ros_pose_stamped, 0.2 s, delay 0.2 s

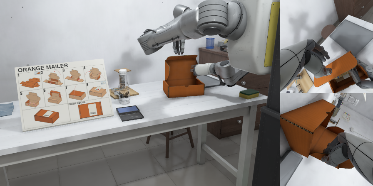R 602 -36 876, 93 -30 -20, 31 95 -1, 0, tips 17 42 134, 25 54 135, 7 55 135, -11 55 132. L 655 41 997, -33 7 -94, -92 20 33, 31, tips 15 -27 134, 25 -74 135, 7 -75 135, -11 -75 131. Base. Camera -699 803 1263, 89 -32 -32, -35 -94 -3
right_pose: {position: {x: 0.6021, y: -0.0360, z: 0.8760}, orientation: {x: 0.119, y: 0.767, z: -0.101, w: 0.622}}
right_gripper: {position: 0.0000}
right_thumb: {thumb_x: 0.0171, thumb_y: 0.0417, thumb_z: 0.1340}
right_index: {index_x: 0.0248, index_y: 0.0542, index_z: 0.1354}
right_middle: {middle_x: 0.0075, middle_y: 0.0547, middle_z: 0.1348}
right_ring: {ring_x: -0.0107, ring_y: 0.0545, ring_z: 0.1315}
left_pose: {position: {x: 0.6547, y: 0.0415, z: 0.9973}, orientation: {x: 0.618, y: -0.768, z: -0.132, w: 0.105}}
left_gripper: {position: 0.0310}
left_thumb: {thumb_x: 0.0147, thumb_y: -0.0271, thumb_z: 0.1343}
left_index: {index_x: 0.0251, index_y: -0.0740, index_z: 0.1352}
left_middle: {middle_x: 0.0066, middle_y: -0.0746, middle_z: 0.1351}
left_ring: {ring_x: -0.0115, ring_y: -0.0752, ring_z: 0.1312}
base: {forward: 0.0000, left: 0.0000, turn_left: 0.000}

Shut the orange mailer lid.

right_pose: {position: {x: 0.6022, y: -0.0362, z: 0.8760}, orientation: {x: 0.120, y: 0.767, z: -0.100, w: 0.623}}
right_thumb: {thumb_x: 0.0229, thumb_y: 0.0838, thumb_z: 0.1093}
right_index: {index_x: 0.0190, index_y: 0.0297, index_z: 0.1214}
right_middle: {middle_x: 0.0056, middle_y: 0.0422, middle_z: 0.1275}
right_ring: {ring_x: -0.0110, ring_y: 0.0470, ring_z: 0.1279}
left_pose: {position: {x: 0.6546, y: 0.0413, z: 0.9933}, orientation: {x: 0.618, y: -0.768, z: -0.132, w: 0.105}}
left_gripper: {position: 0.0312}
left_thumb: {thumb_x: 0.0145, thumb_y: -0.0264, thumb_z: 0.1341}
left_index: {index_x: 0.0252, index_y: -0.0739, index_z: 0.1352}
left_middle: {middle_x: 0.0066, middle_y: -0.0747, middle_z: 0.1352}
left_ring: {ring_x: -0.0115, ring_y: -0.0751, ring_z: 0.1313}
base: {forward: 0.0002, left: -0.0002, turn_left: 0.000}
